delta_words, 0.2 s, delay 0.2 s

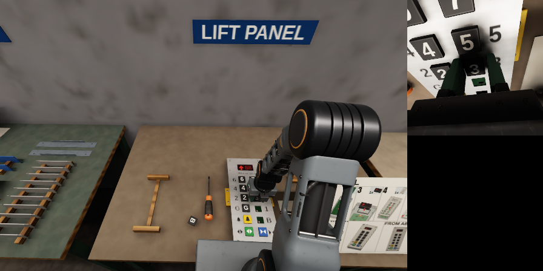R 221 705 333, 0 100 0, 100 0 -3, 36. Base. Camera 758, 0 72 70, 100 0 0

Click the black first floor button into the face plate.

R right 13 up 24 away 6 cw 3 B500500500
